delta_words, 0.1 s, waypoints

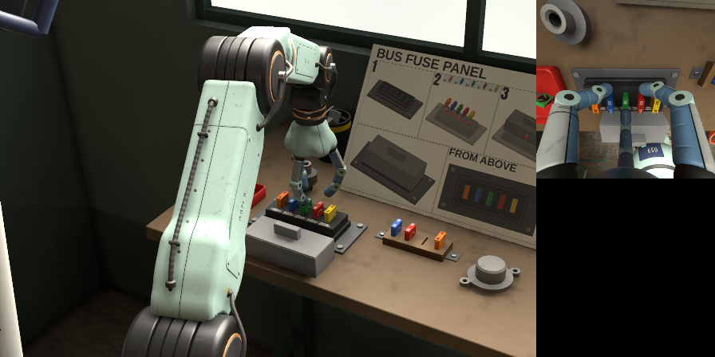R 36 798 1287, -1 100 -2, 45 -1 -89, 44, tips 0 -30 146, 26 15 146, -25 15 146. Base. Camera 866, -3 51 86, 100 6 0

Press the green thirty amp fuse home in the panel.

R up 20 near 1 tipaway 1 close 16t500509498i489494497m510494497 B500500500
